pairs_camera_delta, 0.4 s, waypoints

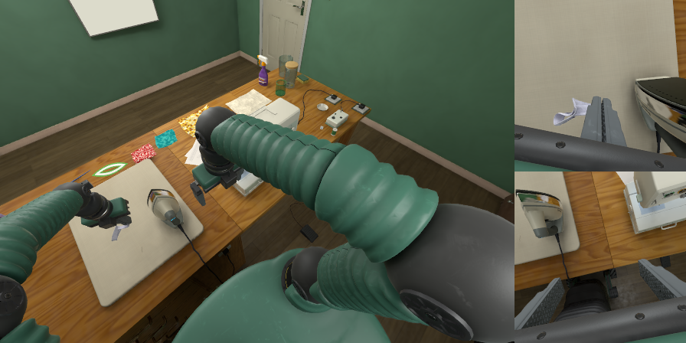R -103 45 565, -15 43 89, 74 -54 39, 110. L -462 173 718, -8 43 90, 92 -32 23, 2. Base. Head -42 54. Camera 1590, 0 -59 -81

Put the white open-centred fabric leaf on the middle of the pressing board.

R: position x=-1 y=+0 z=+0 | L: position x=-68 y=+1 z=+89 rotation rx=+6.7 ry=-0.5 rz=+4.1 grip=-1 | base forward=+0 left=+0 turn_left=+0.0
